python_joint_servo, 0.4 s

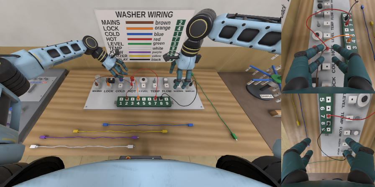R joints 122 46 -112 106 112 -86 55, 454 -179 231, 0 1 -100, 100 0 0, 85, tips 19 -51 131, 19 51 131, -19 51 131, -19 -51 131. L joints 97 38 -107 72 138 -62 19, 571 102 161, -1 -65 -76, -100 1 0, 20, tips 19 18 131, 19 -18 131, -19 -18 131, -19 18 131. Torso joints 669. Base. Camera 127 0 560, 58 0 -81, -1 -100 0
right.servo_j([2.131, 0.801, -1.947, 1.843, 1.950, -1.507, 0.960])
right.gripper.move(0.085)
right.move_thumb(0.019, -0.051, 0.131)
right.move_index(0.019, 0.051, 0.131)
right.move_middle(-0.019, 0.051, 0.131)
right.move_ring(-0.019, -0.051, 0.131)
left.servo_j([1.698, 0.659, -1.866, 1.258, 2.405, -1.083, 0.331])
left.gripper.move(0.020)
left.move_thumb(0.019, 0.018, 0.131)
left.move_index(0.019, -0.018, 0.131)
left.move_middle(-0.019, -0.018, 0.131)
left.move_ring(-0.019, 0.018, 0.131)
torso.move(0.669)
base.move(0.000, 0.000, 0.000)

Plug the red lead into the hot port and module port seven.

right.servo_j([2.131, 0.801, -1.947, 1.843, 1.950, -1.508, 0.961])
right.move_thumb(0.019, -0.051, 0.130)
right.move_ring(-0.019, -0.050, 0.131)
left.servo_j([1.567, 0.636, -1.862, 1.197, 2.436, -1.001, 0.212])
left.move_thumb(0.019, 0.019, 0.131)
